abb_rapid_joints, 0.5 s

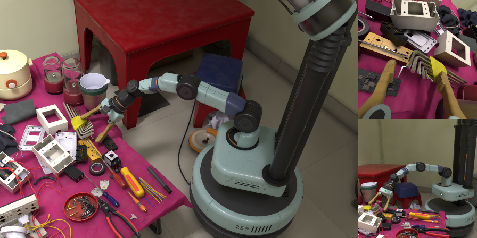R joints 8 68 52 -122 -35 -105, 598 37 325, 63 40 -67, 72 -63 29, 93. Torso joints 130. Camera 163 1020 1391, 9 -72 -69, -98 -19 8
MoveAbsJ [7.6,67.7,52.1,-122.0,-34.6,-105.3], vmax, fine, tool0;
g_MoveTo 93.3;
Set_torso [130.4];

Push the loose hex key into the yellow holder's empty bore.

MoveAbsJ [7.8,70.5,48.7,-124.4,-37.0,-101.3], vmax, fine, tool0;
g_MoveTo 90.4;
Set_torso [129.1];
